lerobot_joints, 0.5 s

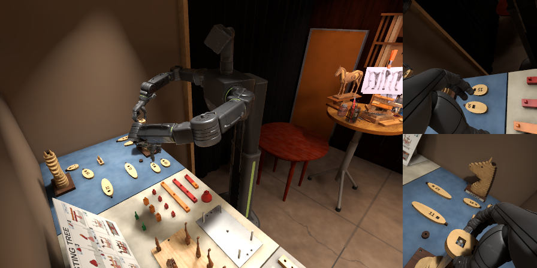R joints 78 73 -86 115 78 -45 32, 499 -241 222, -6 24 -97, 95 30 1, 33, tips 13 16 105, 20 62 105, 6 61 105, -8 36 47, -19 35 43. L joints 93 41 -106 89 131 -69 -85, 476 128 202, -1 0 -100, 50 87 0, 55, tips 13 -5 104, 20 -73 105, 5 -73 105, -8 -34 55, -18 -33 50. Torso joints 830. Base. Camera 546 962 789, -29 -81 -51, -94 35 -2
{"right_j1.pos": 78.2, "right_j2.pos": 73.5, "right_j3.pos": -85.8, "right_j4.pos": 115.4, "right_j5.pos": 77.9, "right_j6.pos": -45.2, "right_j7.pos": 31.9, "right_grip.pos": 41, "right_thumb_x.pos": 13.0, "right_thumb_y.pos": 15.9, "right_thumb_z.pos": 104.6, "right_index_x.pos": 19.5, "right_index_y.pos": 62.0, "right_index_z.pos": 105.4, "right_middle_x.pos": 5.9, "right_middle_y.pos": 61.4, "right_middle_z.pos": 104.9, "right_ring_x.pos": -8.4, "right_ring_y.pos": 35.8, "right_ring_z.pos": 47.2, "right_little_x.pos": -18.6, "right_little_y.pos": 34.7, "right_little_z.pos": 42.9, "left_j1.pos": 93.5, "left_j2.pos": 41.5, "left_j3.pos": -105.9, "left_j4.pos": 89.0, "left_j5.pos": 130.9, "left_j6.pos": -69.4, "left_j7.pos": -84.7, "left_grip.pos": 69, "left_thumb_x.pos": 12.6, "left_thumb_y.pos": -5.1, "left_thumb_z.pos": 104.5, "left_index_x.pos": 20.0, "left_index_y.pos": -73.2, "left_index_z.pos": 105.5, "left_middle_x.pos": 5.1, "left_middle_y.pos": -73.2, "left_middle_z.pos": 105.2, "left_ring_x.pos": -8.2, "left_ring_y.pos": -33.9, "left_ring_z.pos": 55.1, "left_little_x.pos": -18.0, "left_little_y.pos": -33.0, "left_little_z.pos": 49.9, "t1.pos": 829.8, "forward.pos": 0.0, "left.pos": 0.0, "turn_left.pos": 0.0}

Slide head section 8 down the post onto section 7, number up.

{"right_j1.pos": 76.5, "right_j2.pos": 73.0, "right_j3.pos": -86.4, "right_j4.pos": 114.9, "right_j5.pos": 76.0, "right_j6.pos": -43.4, "right_j7.pos": 32.4, "right_grip.pos": 23, "right_thumb_x.pos": 15.6, "right_thumb_y.pos": 44.6, "right_thumb_z.pos": 95.4, "right_index_x.pos": 17.9, "right_index_y.pos": 46.1, "right_index_z.pos": 101.5, "right_middle_x.pos": 4.9, "right_middle_y.pos": 48.9, "right_middle_z.pos": 100.8, "right_ring_x.pos": -8.4, "right_ring_y.pos": 35.9, "right_ring_z.pos": 47.1, "right_little_x.pos": -17.8, "right_little_y.pos": 34.7, "right_little_z.pos": 43.6, "left_j1.pos": 93.5, "left_j2.pos": 41.6, "left_j3.pos": -105.9, "left_j4.pos": 89.2, "left_j5.pos": 130.9, "left_j6.pos": -69.4, "left_j7.pos": -84.7, "left_grip.pos": 69, "left_thumb_x.pos": 12.7, "left_thumb_y.pos": -4.8, "left_thumb_z.pos": 104.5, "left_index_x.pos": 19.9, "left_index_y.pos": -72.5, "left_index_z.pos": 105.5, "left_middle_x.pos": 5.1, "left_middle_y.pos": -72.5, "left_middle_z.pos": 105.2, "left_ring_x.pos": -8.2, "left_ring_y.pos": -33.9, "left_ring_z.pos": 55.2, "left_little_x.pos": -17.9, "left_little_y.pos": -33.0, "left_little_z.pos": 50.0, "t1.pos": 829.8, "forward.pos": 0.0, "left.pos": 0.1, "turn_left.pos": 0.0}
